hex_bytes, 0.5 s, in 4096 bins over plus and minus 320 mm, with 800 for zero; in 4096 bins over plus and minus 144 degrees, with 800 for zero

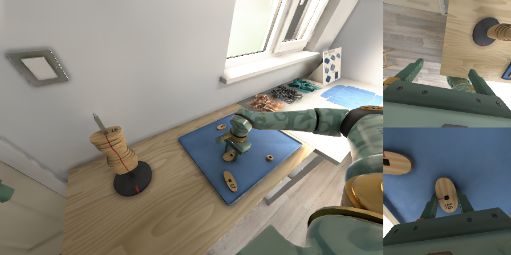R 187 501 363, 0 100 0, -53 0 85, 44. L -364 221 55, 0 100 0, 88 0 47, 110. Base. Head -28 42. Camera 519, 0 67 74, 100 0 0

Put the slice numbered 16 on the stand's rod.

87E8485EC8008008009D2800800800800800800000800800800800800
